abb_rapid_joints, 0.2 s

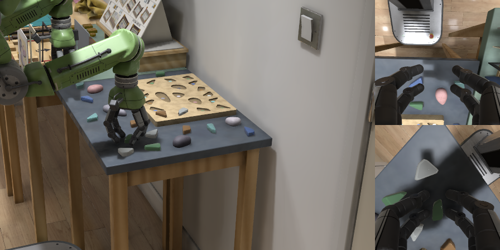R joints -1 -56 61 102 129 135 -10, 290 -196 21, 0 0 -100, -76 65 0, 26, tips 18 -20 147, 18 22 147, -18 20 147, -18 -21 147. L joints -5 -65 50 129 62 -151 -23, 216 186 80, 1 0 -100, 0 100 0, 47, tips 18 32 147, 18 -31 147, -18 -31 147, -18 31 147. Torso joints 694. Base. Camera -178 -1640 757, 37 83 -42, 92 -40 2
T_ROB_R: MoveAbsJ [-0.7,-56.4,60.8,101.8,129.2,135.4,-9.7], vmax, fine, tool0;
T_ROB_R: g_MoveTo 25.9;
T_ROB_R: Set_thumb [18.4,-20.3,146.8];
T_ROB_R: Set_index [18.4,21.6,146.7];
T_ROB_R: Set_middle [-18.4,20.5,147.0];
T_ROB_R: Set_ring [-18.4,-21.4,146.5];
T_ROB_L: MoveAbsJ [-5.1,-65.0,50.4,129.2,62.1,-150.5,-22.8], vmax, fine, tool0;
T_ROB_L: g_MoveTo 46.9;
T_ROB_L: Set_thumb [18.4,31.6,147.0];
T_ROB_L: Set_index [18.4,-31.3,146.6];
T_ROB_L: Set_middle [-18.4,-31.3,146.6];
T_ROB_L: Set_ring [-18.4,31.2,146.6];
Set_torso [693.5];
Set_base [0.0,0.0,0.0];

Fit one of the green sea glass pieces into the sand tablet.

T_ROB_R: MoveAbsJ [-0.8,-56.0,59.7,101.9,129.9,134.3,-9.1], vmax, fine, tool0;
T_ROB_R: g_MoveTo 9.6;
T_ROB_R: Set_thumb [18.4,-12.6,146.8];
T_ROB_R: Set_index [18.4,13.6,146.7];
T_ROB_R: Set_middle [-18.4,13.7,146.9];
T_ROB_R: Set_ring [-18.4,-13.5,146.4];
T_ROB_L: g_MoveTo 47.1;
T_ROB_L: Set_index [18.4,-31.6,146.6];
T_ROB_L: Set_middle [-18.4,-31.6,146.6];
T_ROB_L: Set_ring [-18.4,31.5,146.6];
Set_base [-0.1,-0.1,0.0];
